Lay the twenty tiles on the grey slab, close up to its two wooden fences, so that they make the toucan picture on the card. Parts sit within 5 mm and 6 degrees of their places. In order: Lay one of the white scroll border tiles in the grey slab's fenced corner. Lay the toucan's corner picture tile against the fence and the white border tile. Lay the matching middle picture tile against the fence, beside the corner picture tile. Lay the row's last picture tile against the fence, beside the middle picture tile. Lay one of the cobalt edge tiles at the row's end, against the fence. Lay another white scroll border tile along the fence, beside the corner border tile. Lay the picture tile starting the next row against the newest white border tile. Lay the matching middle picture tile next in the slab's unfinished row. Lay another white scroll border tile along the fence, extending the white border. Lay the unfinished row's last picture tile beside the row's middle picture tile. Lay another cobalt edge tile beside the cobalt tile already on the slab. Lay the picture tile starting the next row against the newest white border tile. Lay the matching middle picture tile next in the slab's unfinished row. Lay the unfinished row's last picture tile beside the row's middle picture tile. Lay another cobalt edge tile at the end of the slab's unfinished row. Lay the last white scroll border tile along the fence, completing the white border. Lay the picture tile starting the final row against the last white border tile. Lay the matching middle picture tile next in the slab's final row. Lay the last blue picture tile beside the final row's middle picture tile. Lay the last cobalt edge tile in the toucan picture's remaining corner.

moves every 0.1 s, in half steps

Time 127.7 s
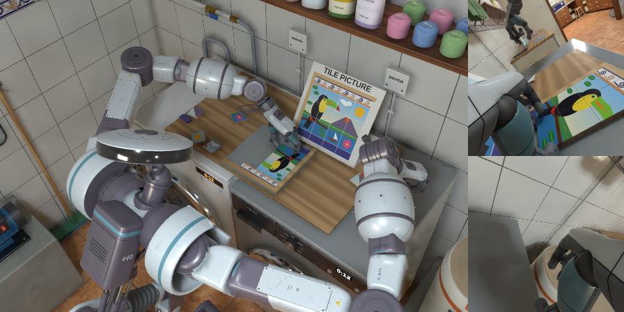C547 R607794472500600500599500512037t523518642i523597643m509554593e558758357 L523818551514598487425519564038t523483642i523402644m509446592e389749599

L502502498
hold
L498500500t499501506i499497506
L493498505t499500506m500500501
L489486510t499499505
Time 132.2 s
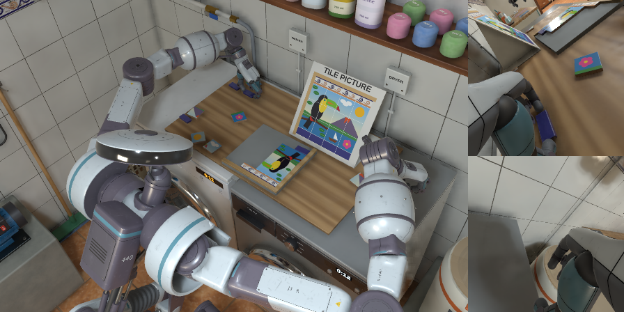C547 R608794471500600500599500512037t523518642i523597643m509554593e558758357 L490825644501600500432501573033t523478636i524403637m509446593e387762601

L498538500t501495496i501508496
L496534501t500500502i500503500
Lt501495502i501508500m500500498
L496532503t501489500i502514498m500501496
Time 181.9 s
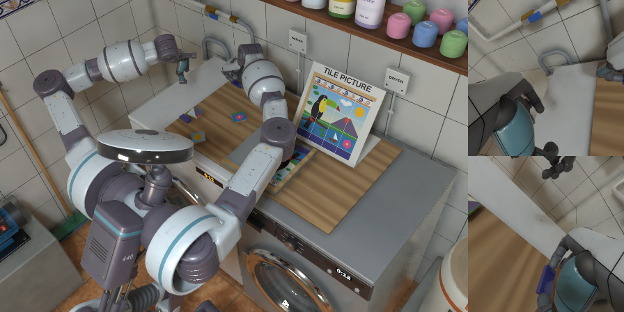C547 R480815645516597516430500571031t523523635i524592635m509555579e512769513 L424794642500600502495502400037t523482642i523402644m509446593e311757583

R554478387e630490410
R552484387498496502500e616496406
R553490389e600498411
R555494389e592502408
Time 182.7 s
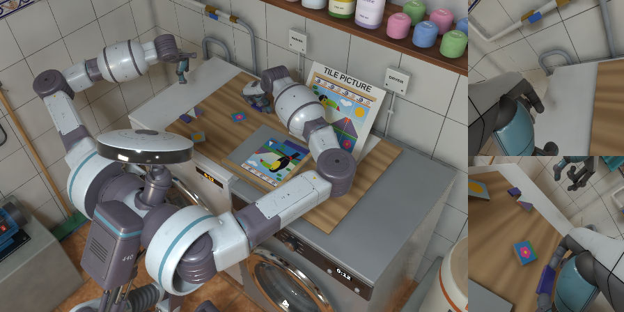C547 R500813601515597517427499568031t523523635i524592635m509555579e553768475 L424794642500600502495502400037t523482642i523402644m509446593e311757583

R555516389e559514394
R552520396e550516400
R547522406496498501500e540516411
R537520424498496500500e531514423
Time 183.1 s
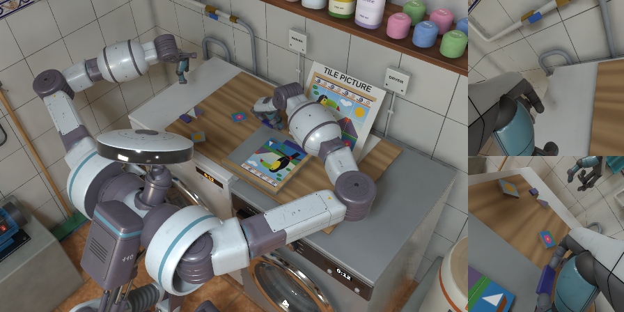C547 R510816580514598517426499567031t523523635i524592635m509555579e563771454 L424794642500600502495502400037t523482642i523402644m509446593e311757583

R528514443
R517508465
R508502485
hold
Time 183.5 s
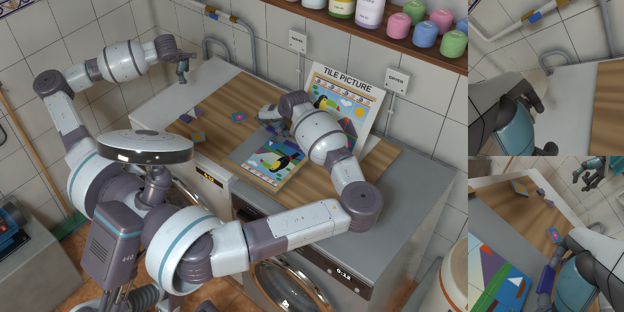C547 R512818574514598517425499566031t523523635i524592635m509555579e566772446 L424794642500600502495502400037t523482642i523402644m509446593e311757583

R500500500498500500500
hold
R500502500
R500512502
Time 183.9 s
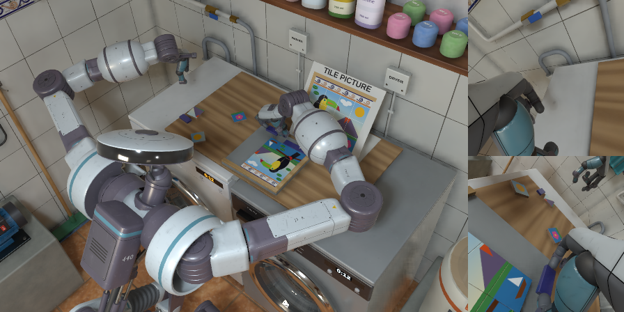C547 R512818574514598516425499566031t523523635i524592635m509555579e566772446 L424794642500600502495502400037t523482642i523402644m509446593e311757583

R503524504
R502528502
R500524500
R495516497t499508498
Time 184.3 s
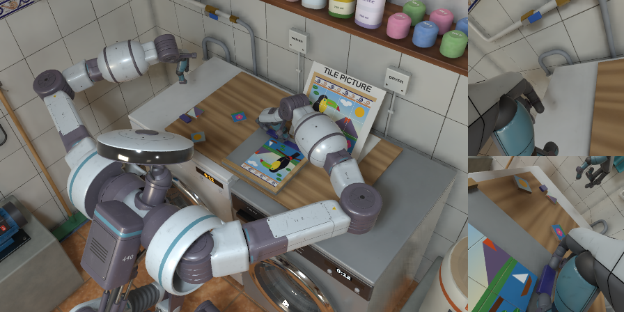C547 R513823574514598516425500566031t523523635i524592635m509555579e566775446 L424794642500600502495502400037t523482642i523402644m509446593e311757583

R493512493
R495508493
R497508494
hold
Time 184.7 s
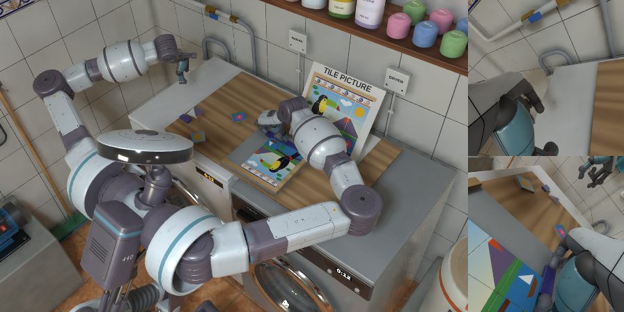C547 R512825573514598516425500566030t521523635i524592635m509555579e566776445 L424794642500600502495502400037t523482642i523402644m509446593e311757583

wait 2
R500500500t501504499i501496499
R500498500t499500500i500499500
R500492498t500499501i500500501
R498488498t499499502i500500501e500488500
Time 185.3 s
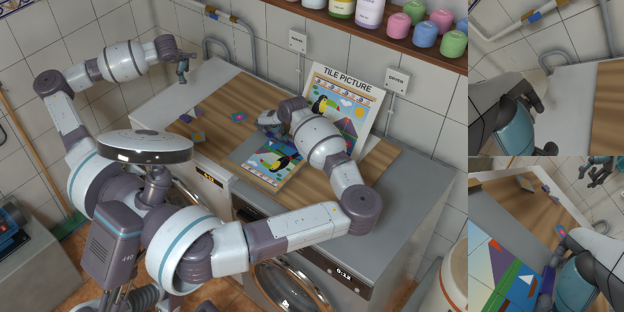C547 R512824573514598516425500566032t521523635i524594636m509555579e566776445 L424794642500600502495502400037t523482642i523402644m509446593e311757583

R498486498t497499503i499500502
R500488500500500498500t499500502i499501503
R503490504493500491500t498497506i498504507m500499505
R503490508486500484500t503497504m500498509
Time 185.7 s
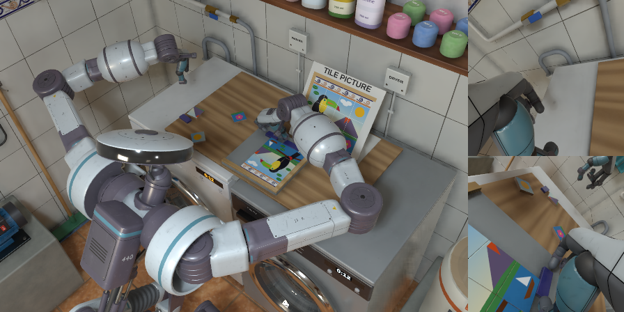C547 R512822573516598515425502566034t519521639i523596640m509555580e566773446 L424794642500600502495502400037t523482642i523402644m509446593e311757583

R503488504481500481500t501498503m500498509
R505492495483500480500i500500501m500500508
R518492483490500487500t501499500
R528498472t502499500m500501503e509486477
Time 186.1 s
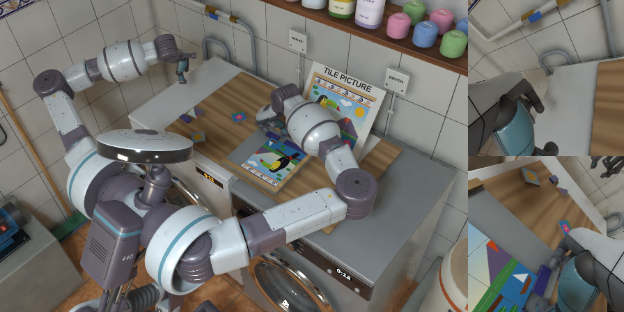C547 R513820572527596505426518565037t520519642i522598644m509554591e564766452 L423794642500600502495502400037t523482642i523402644m509446593e311757583

R528500470
R521500475t501500500
R510500484498500500500
R509500491
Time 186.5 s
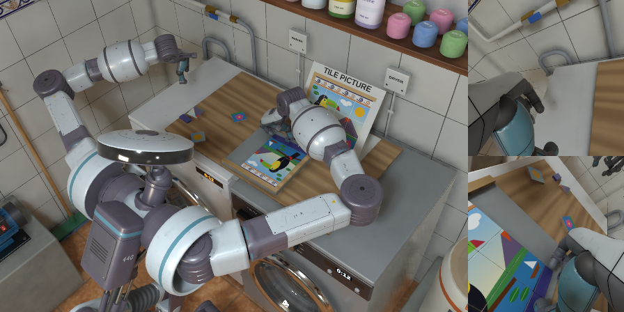C547 R518820567527596505426518565038t522518642i523598644m509554592e566766446 L424794641500600502495502400037t523482642i523402644m509446593e311757583

hold
hold
Ri500498500
Ri500497500
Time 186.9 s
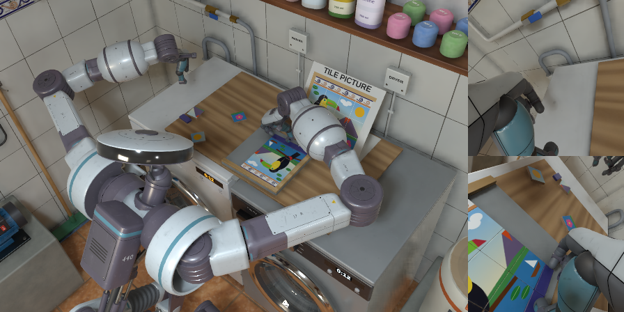C547 R518820566527596504426518565038t522518642i522600644m509554592e566766446 L424794642500600502495502400037t523482642i523402644m509446593e311757583

hold
R498500502t499497506i500497505
R493496507t500498506i500498506m500500501
R489484510i499501506
R489466510t500500501
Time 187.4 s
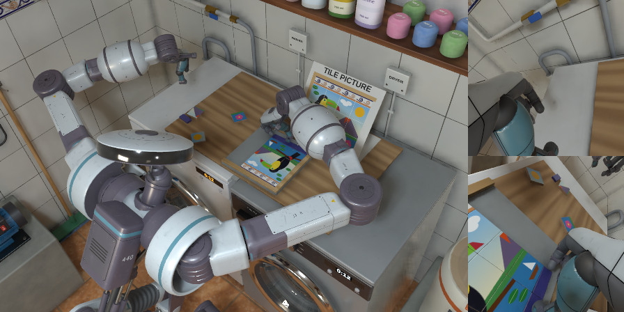C547 R517819567527596504426518565040t522516648i522599649m509554593e566765448 L424794642500600502495502400037t523482642i523402644m509446593e311757583

R485462522502508500500i500502501
R478476546504522499500i500501499e485476537
R470492573506538499500t500499500i500501498e474474560
R468492598508550499500e465468576
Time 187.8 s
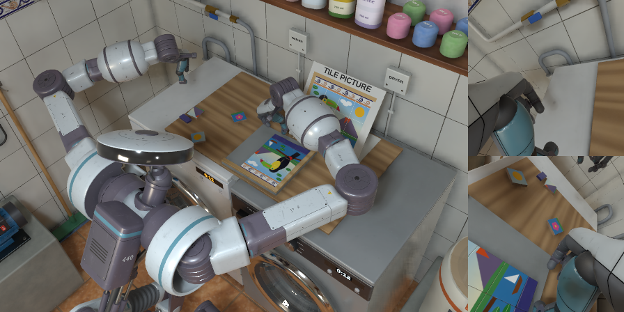C547 R514813573528596502433518572041t522516648i521601651m509554593e563761455 L424793641500600502495502400037t523482642i523402644m509446593e311757583

R469490608510558499500
R479488606512562496500
R493492594514564496500
R512494583513564494500e455474565
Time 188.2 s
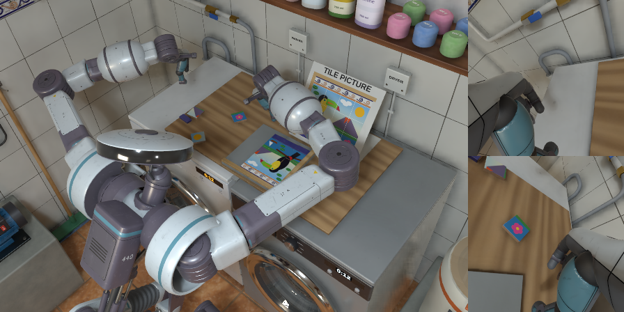C547 R510811595529596495472513595042t522515648i521601649m509554593e553755472 L424794642500600502495502400037t523482642i523402644m509446593e311757583

R534498570513564492500 Le502506502
R555502559511562490500
R575510544511562490500
R594510533508564489500e474492530
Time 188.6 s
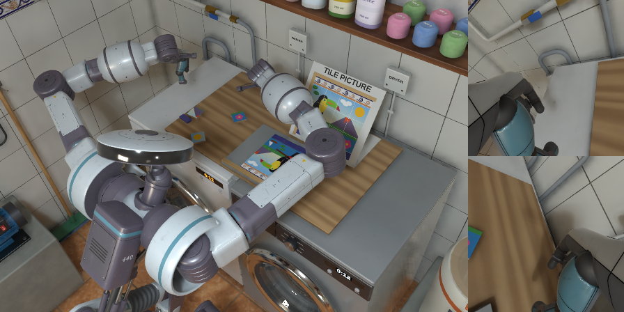C547 R520812607529595488515508599042t522515648i521601649m509554593e546753482 L424794642500600502495502400037t523482642i523402644m509446593e311758583

R602514522508562489500e476496530
R601516514506554489500e479498525
R584518508504544489500e484508518
R563516505503532492500e486508518
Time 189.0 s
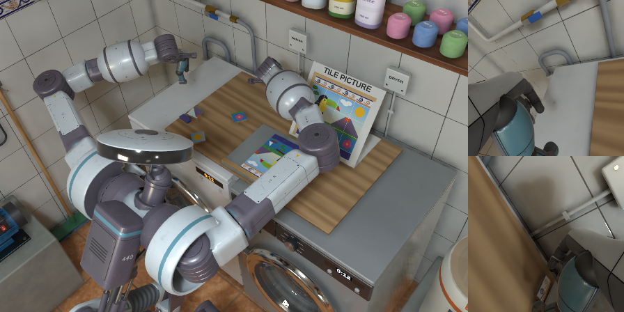C547 R539815610529594480551502586042t522515648i521601649m509554593e542753487 L424794642500600502495502400037t523482642i523402644m509446593e311757583

R537512503501518494500
R518506501
R506500499500502498500
hold
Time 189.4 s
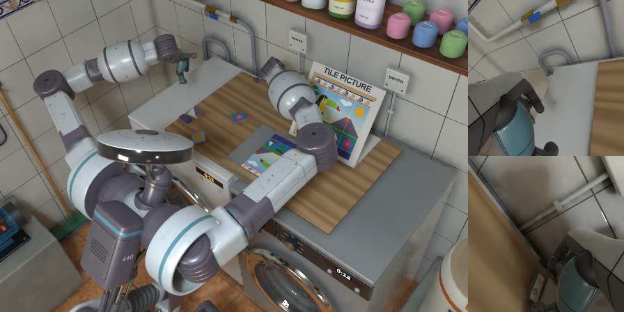C547 R544816610530593478558501582042t522515648i521601649m509554593e541754489 L424794642500600502495502400037t523482642i523402644m509446593e311758583

hold
R508516499
R516532496502500498500
R517540493
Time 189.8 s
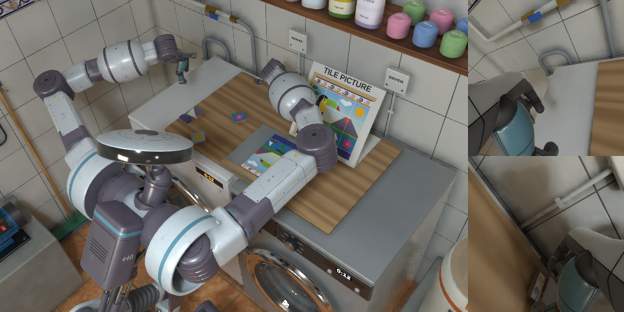C547 R544818610530593478558501581042t522515648i521601649m509554593e541756489 L424794642500600502495502400037t523482642i523402644m509446593e311758583

R511534494
R506526497
R500520500
R500512500
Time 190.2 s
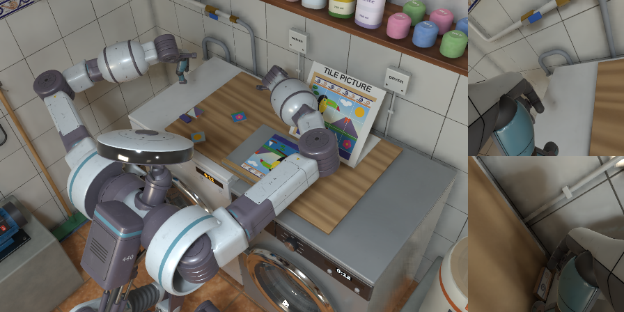C547 R546824609531593479558500581042t521515648i521601649m509554593e542759488 L424794642500600502495502400037t523482642i523402644m509446593e311758583

R500508500
hold
hold
R504520497t502503494i501496494e500502502
R506530497t503505491i502495492
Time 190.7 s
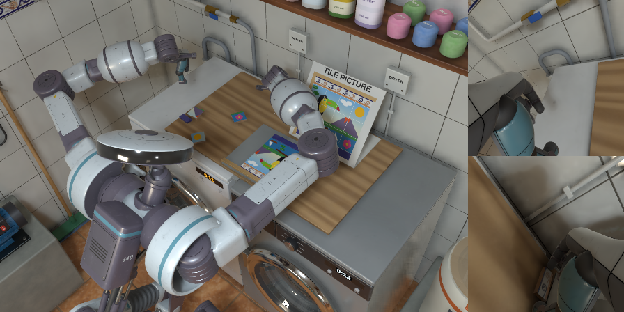C547 R546824609530593478558500581042t521516648i521601649m509554593e542759488 L424794642500600502495502400037t523482642i523402644m509446593e311758583

R508538497t503505491i502496492
R508538499t504506492i502496492
R504538499t503505493i501494494
R504538499t503505496i501492497
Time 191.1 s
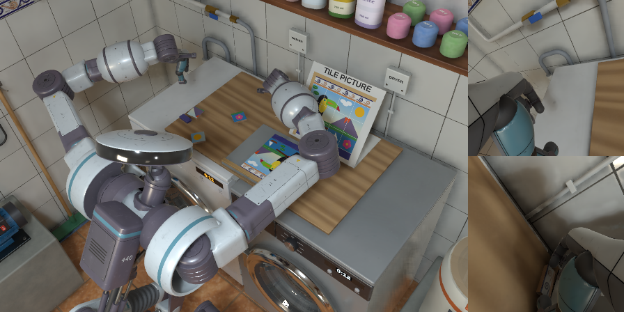C547 R547828608531593479558499581032t522523635i524597636m509554593e543760487 L424793641500600502495502400037t523482642i523402644m509446593e311757583

Rt502504498i501491499
Rt501501503i501493500m500500499
Rt502507502i502487498m500500497
Rt502513500i503481495m500499496
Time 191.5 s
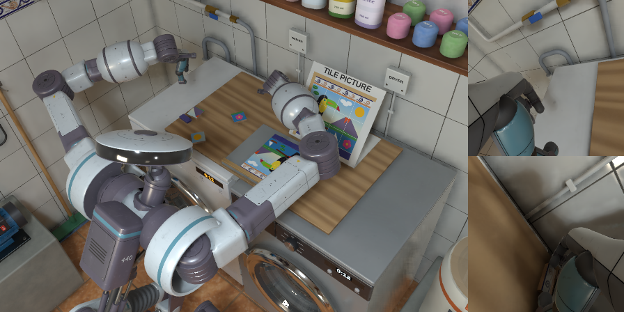C547 R548828608531593481558498581030t522525633i524596635m509554592e543761487 L423793641500600502495502400037t523482642i523402644m509446593e311757583

Rt503514499i503481495m500500496
R500520500t503512498i502483496m500500496
R500504500t503510499i502486497m500500496
R500488500t503509499i502487497m500500496
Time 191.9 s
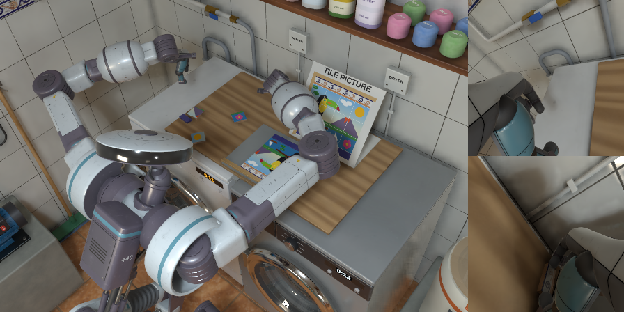C547 R547828608530593479558499581028t522525634i524594635m509554586e543761487 L423794641500600502495502400037t523482642i523402644m509446593e311758583

R496476501t503508499i502488498m500500496e498482500
R492464503t501506499i501491498m500500496e494474503
R487456506m500500496
R473458506500494500500i501492498m500501497
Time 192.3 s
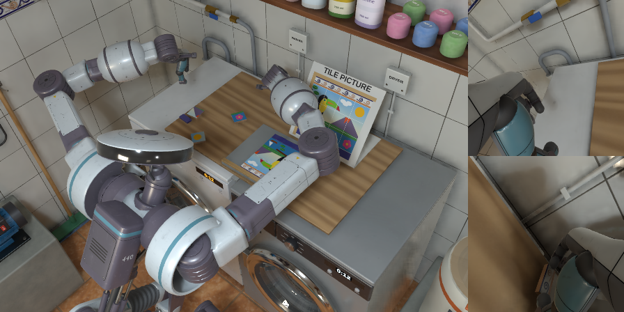C547 R546822609531593479558499581030t523524635i524592635m509554581e542757488 L424794642500600502495502400037t523482642i523402644m509446593e311758583

R450466501500484500500m500501498
R422474493500472498500
R397478485500464498500e508478487
R382478481500458500500e510480484
